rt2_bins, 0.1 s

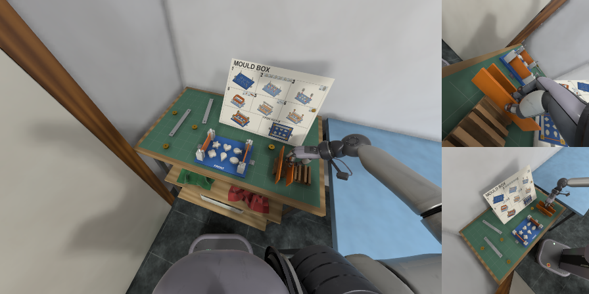R 408 -283 835, 2 14 -99, 35 93 14, 1, tips 12 31 105, 20 44 106, 5 45 105, -8 34 51. Base. Head 0 54. Camera 123 -3 1350, 58 0 -81, 0 -100 0

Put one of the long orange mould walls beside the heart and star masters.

0 131 132 144 128 128 121 255 128 128 128 128 129 128 128 129 128 128 128 127 128 128 128 128 128
